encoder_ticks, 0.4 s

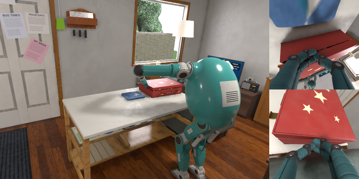R joints 71 69 -55 97 103 -44 18, 569 -155 101, 25 64 -73, 92 8 38, 0, tips 0 -5 145, 12 5 146, -12 3 146. L joints 55 88 -48 103 -65 36 9, 531 288 101, 37 -57 -74, 92 8 39, 0, tips 0 7 145, 12 -2 146, -12 -1 145. Torso joints 406. Base. Camera -975 1093 684, 86 -38 -34, -39 -92 6
2858,2836,1417,3152,3218,1545,2253,0,0,-5,145,12,5,146,-12,3,146,2670,3050,1502,3225,1310,2458,2150,0,0,7,145,12,-2,146,-12,-1,145,406,0,0,2048

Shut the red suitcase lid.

2853,2830,1416,3152,3217,1551,2255,0,0,-3,144,12,4,146,-12,1,145,2669,3042,1498,3224,1308,2457,2153,0,0,5,144,12,-2,146,-12,-2,146,406,0,0,2048
